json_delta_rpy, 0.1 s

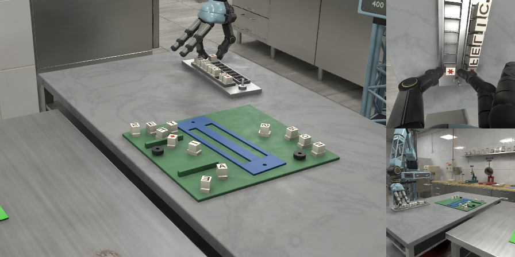R 348 -527 51, 11 -2 -99, 92 -37 11, 31, tips 0 -28 176, 30 122 160, 0 26 178, -30 125 157. Camera 1883 733 702, -68 -60 -42, -66 75 2

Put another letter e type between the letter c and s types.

{"arm": {"position": {"x": 0.0, "y": -0.1, "z": 3.4}}}
